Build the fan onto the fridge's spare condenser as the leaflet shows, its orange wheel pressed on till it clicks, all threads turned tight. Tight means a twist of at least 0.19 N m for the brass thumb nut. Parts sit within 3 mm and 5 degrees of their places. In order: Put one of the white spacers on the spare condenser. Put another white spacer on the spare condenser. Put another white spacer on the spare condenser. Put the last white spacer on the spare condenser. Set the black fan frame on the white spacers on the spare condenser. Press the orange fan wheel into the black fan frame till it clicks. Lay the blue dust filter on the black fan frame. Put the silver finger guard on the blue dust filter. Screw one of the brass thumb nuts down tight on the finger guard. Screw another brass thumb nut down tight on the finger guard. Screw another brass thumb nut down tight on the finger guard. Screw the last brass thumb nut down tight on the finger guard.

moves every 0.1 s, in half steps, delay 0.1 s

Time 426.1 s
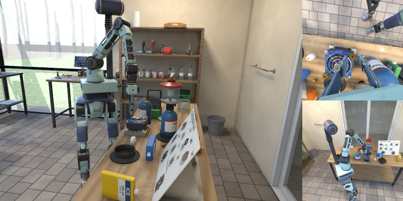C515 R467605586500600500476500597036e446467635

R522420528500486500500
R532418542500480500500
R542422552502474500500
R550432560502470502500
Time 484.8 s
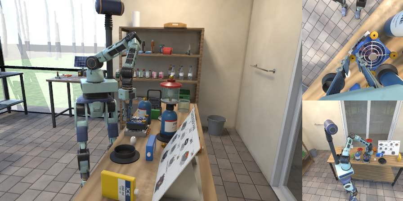C515 R463609560500600500574500567025e466492634

hold
hold
R500498502
hold
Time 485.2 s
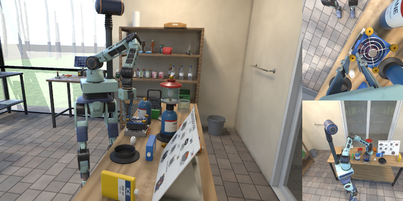C515 R463609560500600500581500559025e467492634

hold
R500498502500500500500
R500500500
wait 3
R500498502500452500510
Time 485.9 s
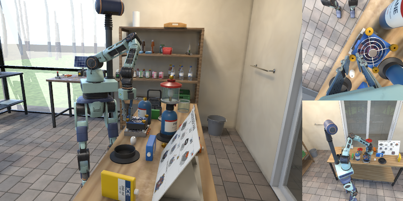C515 R463609560500600500581500559025e467493634

R500496504500406500500
R500494504500388500500e478470486
R500496500500388500500
R500500498500392500500
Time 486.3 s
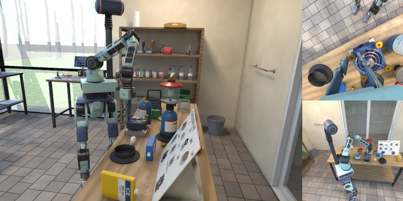C515 R463608560500600500527500596035e464488632

R500500498500392500500
R500500500500390500500
R500500500500388500500e474480480
R500500500502390500500
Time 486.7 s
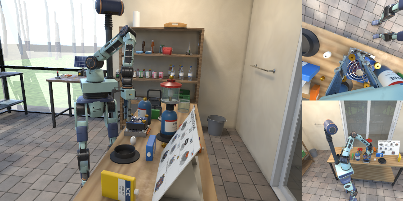C515 R464608560500600500447500585035e457482627

R500500500502392502500
R500498500500392500500
R500498500500388500500
R498500500500388500500
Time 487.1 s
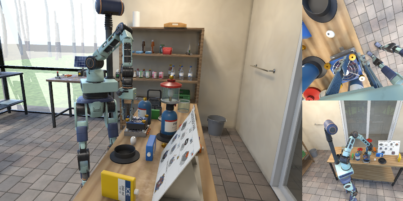C515 R464608560500600500402500518035e451477622

R500500500500390500500e472486478
R500500500500390500500
R500500500502390500500
R500500498502390500500
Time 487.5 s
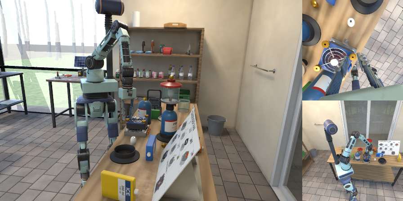C515 R463608560500600500421500439035e444474617

R500500498500390500500
R500500500500390500500
R500500502500392500500e472494480
R500500500500392500500
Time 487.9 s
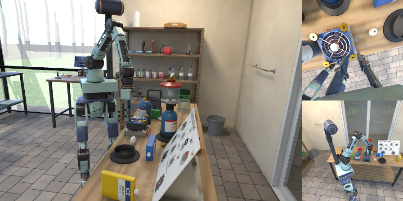C515 R463608560500600500493500400035e437472611

R500500500500390500500
R500500500500390500500
R500500500500390500500
R500500500500390500500e472502480
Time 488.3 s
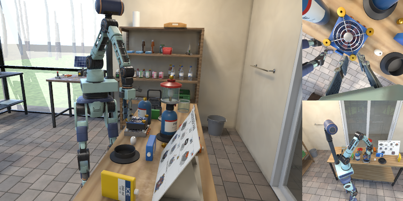C515 R463608560500600500569500427035e430471606

R500500500502390500500
R500500500500392502500
R498500500500390500500
R500500502502390500500
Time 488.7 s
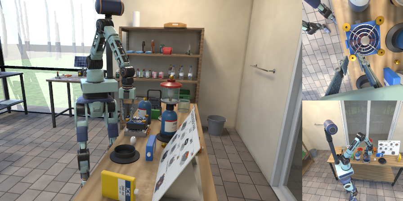C515 R464608560500600500600500502035e423472602

R500500500500404500478
R500500498500482500500
R500500500500566500500
R502500500500604500500
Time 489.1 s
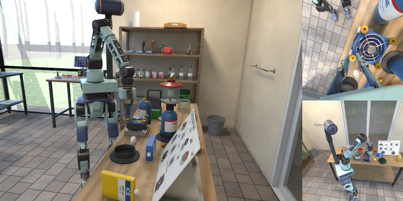C515 R463608560500600500593500538026e418473598

R500500500500612500500
R500500500498612500500
R500500500498610500500
R498500500500610500500
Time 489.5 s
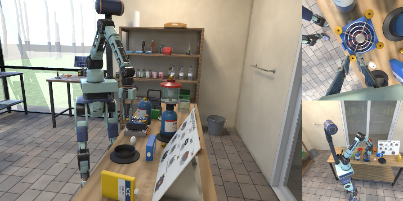C515 R464608560500600500590500457025e424472602

R498500500500612500500
R498500500498610500500e536498528
R498500502498610500500
R496500502498610500500
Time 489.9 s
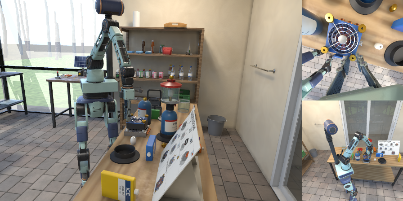C515 R464608560500600500529500404025e431472607

R496500502500612500500
R496500504500612502500e538506530
R496500504500608502500
R496500504500610502500
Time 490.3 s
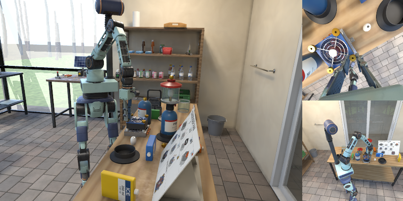C515 R464608559501600500448500415025e438472612

R498500504500612502500
R498500506500612502500
R498500506500608500500e536514530
R498500506500608500500
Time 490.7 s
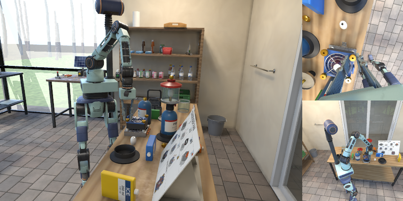C515 R464608559500600499402500482025e445475617

R498500506502610500500
R500500506502608500500
R500500506500610500500
R500500506500610500500e534524528
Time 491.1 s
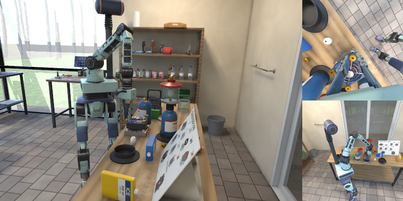C515 R463608559500600500421500561024e452478623

R502500506500610500500
R502498506500610500500
R502498506500610500500
R502498504500610500500
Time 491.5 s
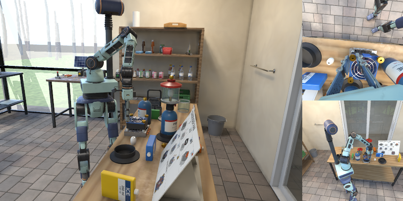C515 R463608560500600500491500600024e459483628

R502498504500610500500e530530524
R502498504500610500500
R502498504500602500500
R502498502500566500500
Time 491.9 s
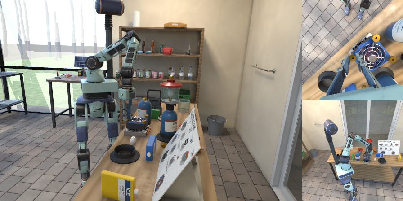C515 R463608560500600500567500574024e465489632

hold
hold
R502498502500500500500
hold
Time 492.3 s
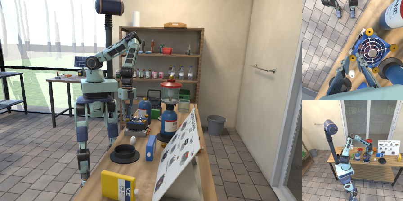C515 R463608560500600500580500559024e466491634

hold
R502498502500452500510
R502498502500406500500e482478488
R500500502500390500500
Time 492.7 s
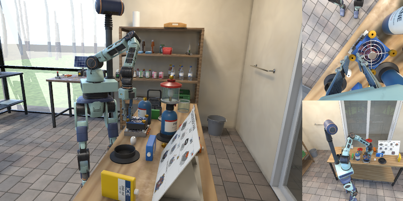C515 R464608560500600500564500577033e465490633

R498502500500388500500
R498500500500390500500e476474480
R498500500500392500500
R500500500500390500500
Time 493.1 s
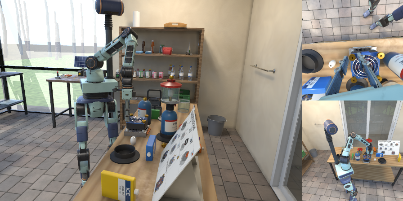C515 R463608560500600500486500599035e460484629

R500500500502388500500
R500500500502390502500
R500500500500390500500e474482480
R500500500500390500500
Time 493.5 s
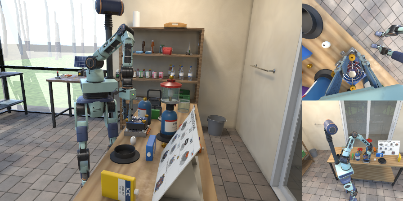C515 R464608560500600500417500556035e454479624

R498500500500390500500
R500500498500390500500
R500500500502388500500
R500498500502388500500
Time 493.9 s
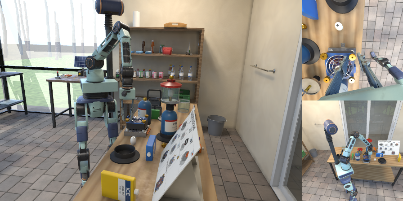C515 R463608560500600500403500477035e447475619

R500500500500390500500
R500500500500390500500e472492480
R500500500500392500500
R500500500500390500500
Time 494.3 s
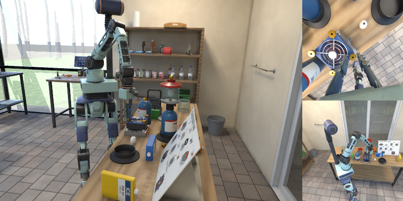C515 R463608560500600500452500412035e440473614

R500500500500390500500
R500500500502392500500
R500500500502390500500
R500500500500390500500e474498480
